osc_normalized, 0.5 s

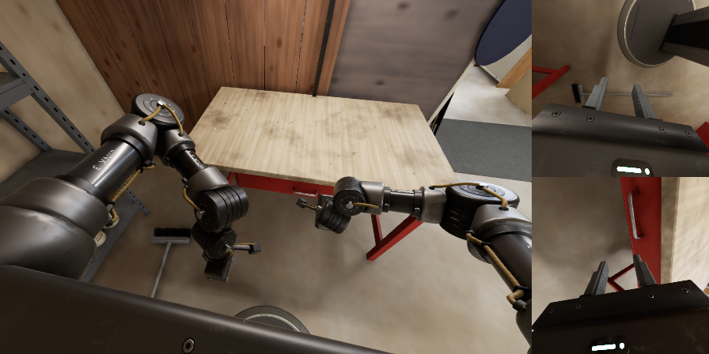R 546 -114 798, 60 1 -80, 80 1 60, 44. L 269 155 839, -6 0 -100, -100 -1 6, 44. Base. Camera 125 14 1458, 63 12 -77, 18 -98 0

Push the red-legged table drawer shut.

[-0.308, -0.282, 0.134, 0.001, 0.355, 0.002, 0.15, 0.000, 0.000, 0.000, 0.000, 0.000, 0.000, 0.21, 0.000, 0.000, 0.000]
